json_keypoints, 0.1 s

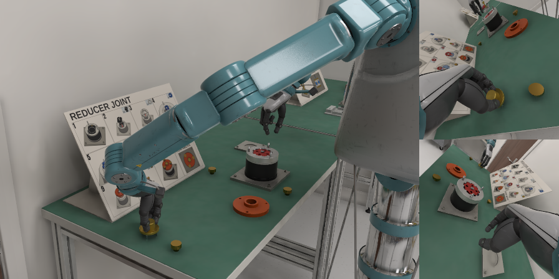R 491 -80 104, 0 0 -100, 25 97 0, 10, tips 16 29 124, 15 65 126, 7 43 74. L 371 518 37, 0 0 -100, -54 84 0, 21, tips 15 -27 124, 24 -62 126, 7 -64 125. Base. Camera -364 1022 589, 68 -64 -36, -68 -73 3
{"right": {"points": [490.8, -80.2, 224.1, 486.7, -94.8, 104.1, 494.5, -65.4, 104.2], "thumb": [15.5, 28.6, 124.2], "index": [15.4, 64.7, 125.6], "middle": [6.6, 43.3, 74.3]}, "left": {"points": [370.6, 517.7, 157.2, 359.8, 535.4, 37.2, 382.2, 500.6, 37.2], "thumb": [15.5, -26.9, 124.3], "index": [23.6, -62.4, 126.0], "middle": [6.6, -64.3, 125.2]}, "base": [0.0, 0.0, 0.000]}

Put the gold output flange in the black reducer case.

{"right": {"points": [490.8, -80.3, 224.2, 486.7, -95.0, 104.2, 494.5, -65.4, 104.2], "thumb": [15.6, 28.0, 124.2], "index": [15.3, 65.4, 124.7], "middle": [6.6, 43.4, 74.5]}, "left": {"points": [371.1, 517.5, 157.7, 364.1, 528.9, 37.7, 378.3, 506.9, 37.7], "thumb": [16.4, -37.3, 121.4], "index": [22.7, -56.3, 123.7], "middle": [6.5, -60.4, 123.9]}}
